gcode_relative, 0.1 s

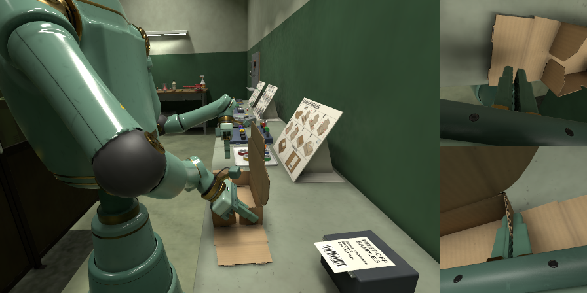R 422 -106 32, 76 3 -65, -1 -100 -6, 2. L 357 226 88, 1 -45 -89, 2 -89 45, 5. Base. Camera 357 -666 419, -3 95 -31, 100 2 -3

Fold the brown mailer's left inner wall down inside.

T1 G91 G1 X-0.3 Y0.0 Z0.1 A0.8 B0.1 C-0.1 S0.2
T2 G91 G1 X0.3 Y10.5 Z-15.5 A0.5 B0.0 C-0.1 S7.5
